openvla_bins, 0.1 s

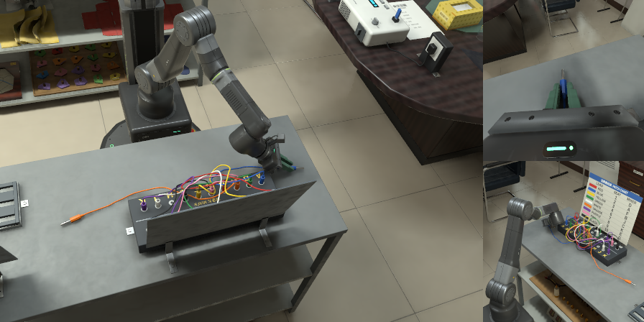R 164 18 1545, 70 39 59, 7 80 -60, 14. Base. Camera 1232, 12 -60 -79

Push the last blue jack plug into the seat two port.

128 124 122 127 127 128 0 128 128 128
